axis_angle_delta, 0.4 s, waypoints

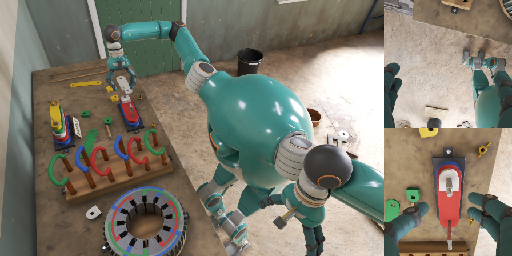R 305 -527 143, 3 14 -99, -99 14 -1, 54, tips 0 -36 145, 12 36 147, -12 35 147. L 269 357 271, 0 0 -100, 0 -100 0, 126, tips 0 75 145, 12 -74 147, -12 -74 147. Base. Camera 611 445 846, -42 -58 -70, -83 56 3

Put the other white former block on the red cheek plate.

right position: 6.2 8.8 3.4; rotation: -0.04 0.01 1.00 25.3; gripper: 5.5; thumb: 0.0 0.0 0.0; index: 0.0 0.0 0.0; middle: 0.0 0.0 0.0
left position: 0.0 0.0 0.0
base: 0.0 0.0 0.0
